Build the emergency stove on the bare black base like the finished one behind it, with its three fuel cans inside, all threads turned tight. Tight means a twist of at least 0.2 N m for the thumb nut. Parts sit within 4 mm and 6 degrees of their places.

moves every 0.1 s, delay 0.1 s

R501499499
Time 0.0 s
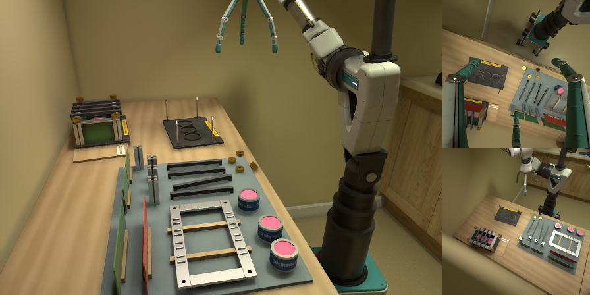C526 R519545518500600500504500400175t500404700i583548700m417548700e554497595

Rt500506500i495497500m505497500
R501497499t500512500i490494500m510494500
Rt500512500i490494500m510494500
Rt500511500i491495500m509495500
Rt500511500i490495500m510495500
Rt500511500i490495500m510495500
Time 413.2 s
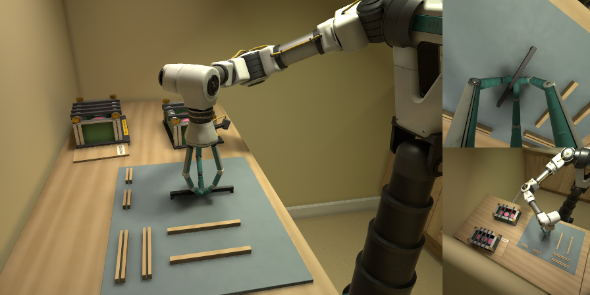C526 R488624438500600500519500402003t500485698i504503699m497503699e526561518

R501485502
R499473511
R497464525
R494460542500499500500
R492462557
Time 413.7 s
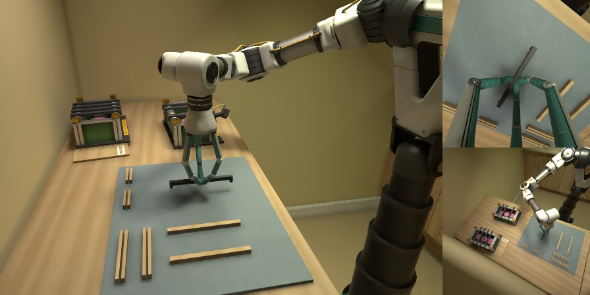C526 R487616443500600500519500402003t500486698i504503699m497503699e526558521

R491468568501498500500
R490472574501497500500
R489475576501497500500
R489476576500497500500
R489477576500497500500
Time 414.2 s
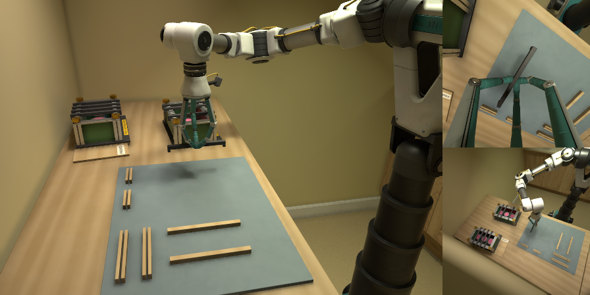C526 R483604472500600500523500403003t500486698i504503699m497503699e534548540

R489477576
R489476576501497500500
R489476576
R489478576501497500500
R489480577
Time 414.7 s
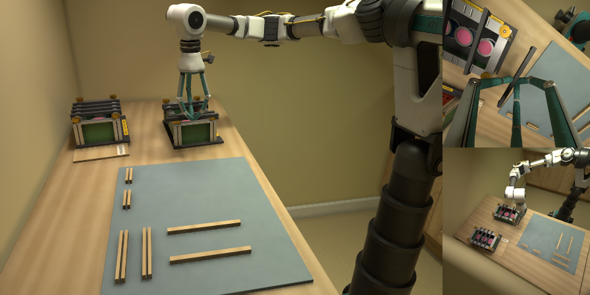C526 R478595504500600500526500404003t500486698i504503699m497503699e546537556

R489486577501497501500
R489493575
R491505566
R493517552
R496525535
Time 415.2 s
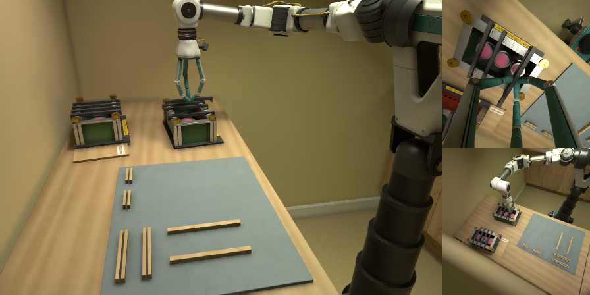C526 R473593535500600500529500404003t500486698i504503699m497503699e556529564

R498525519
R500518508
R501510502
hold
R502500499500500500500
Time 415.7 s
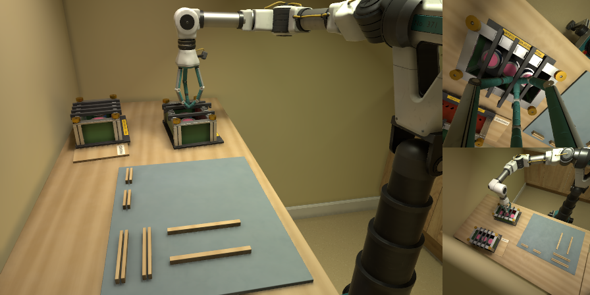C526 R472602542500600500529501404003t500486698i504503699m497503699e558529566

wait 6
R501497498
hold
hold
hold
R502498499
R502499499498500500500
R502500499496500499500
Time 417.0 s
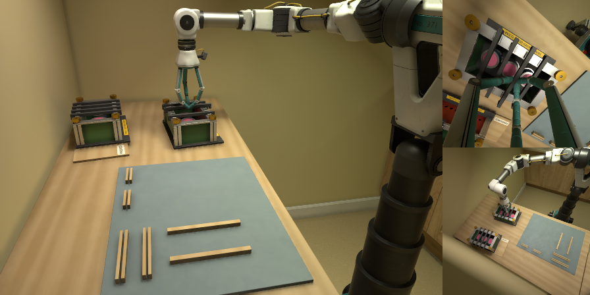C526 R472602542500600500529500404003t500486698i504503699m497503699e558529566

R502501499
R502503499
R502504499
R502504499
R502504499
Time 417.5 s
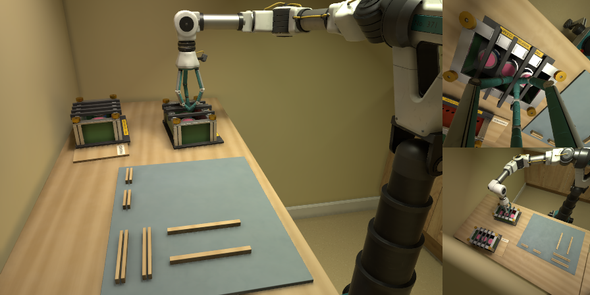C526 R472604542501600497529497404003t500486698i504503699m497503699e559530566

R501504499
R501503499
hold
R502499499
Rt500517494i478487489m522486488
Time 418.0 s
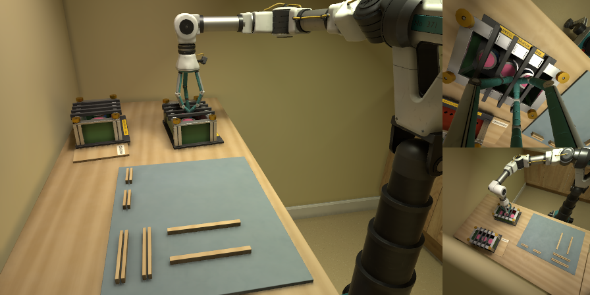C526 R472606542501600497529497404003t500486698i504503699m497503699e559530565

R502498499t500506498i492495497m508495497
Rt500499500i501500500m499500500
Rt500499500i501501500m499501500
Rt500499500i501501500m499501500
Rt500499500i501501500m498501500
Rt500494500i506503500m494503500
Rt500490501i511506500m488506500
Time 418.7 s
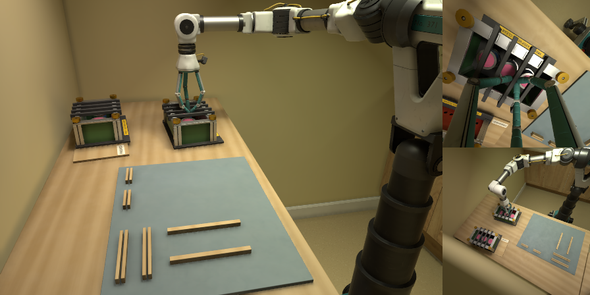C526 R472605542501600497529497404010t500482698i507505699m494505700e559530566

Rt500492501i511505500
Rt500497501m492504500
Rt500502500i503501500m497501500
Rt500504500
Rt500504500
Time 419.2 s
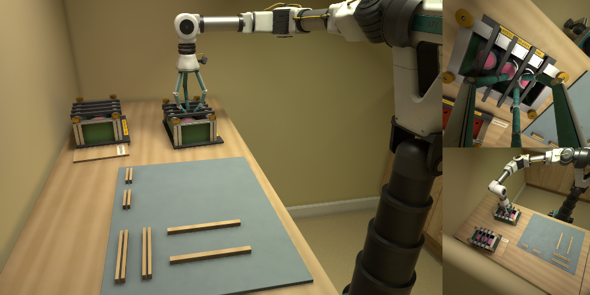C526 R472605542501600497529497404032t500475699i518510699m482511700e559530565

hold
hold
hold
R501490499
R501480499t500498500i503502500m498501500
R502466499t500492500i507504500m493504500
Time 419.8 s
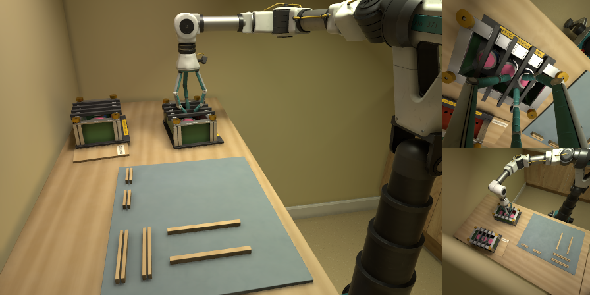C526 R472604542501600497529497404030t500478700i518511699m482511700e559530565

R502454499t500487500i512507500m488507500
R503440500501500501500t500483500i514508500m485509500
R504431500502500501500t500483500i515509500m484509500
R506426501t500484500i515509500m485508500
R509426502502500500500i510506500
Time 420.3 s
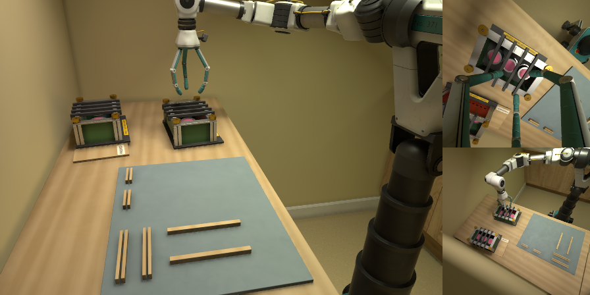C526 R473580542500600498529498404078t500454700i539523700m461523700e558526565

R511434504
R512446505t500498500
R511463505501500500500
R509479503
hold
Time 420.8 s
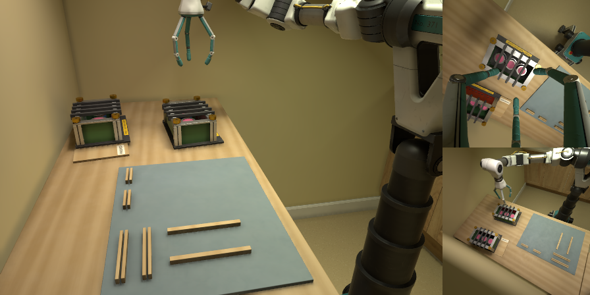C526 R476560544500600499529499404089t500449700i544525700m456525700e556523565

R503496500
hold
hold
R502498499
hold
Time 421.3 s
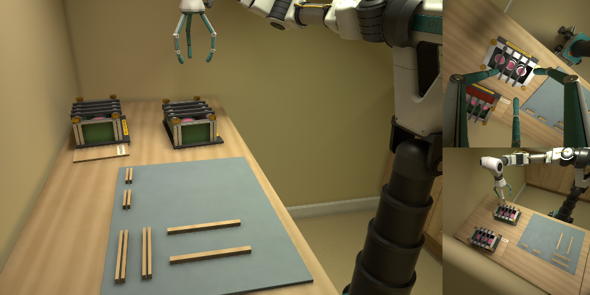C526 R477559544500600500529500404089t500449700i544525700m456525700e556522565

hold
hold
hold
hold
hold
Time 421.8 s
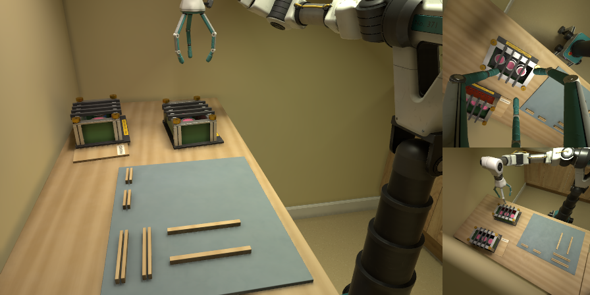C526 R477559544500600500529500404089t500449700i544525700m456525700e556522565

done
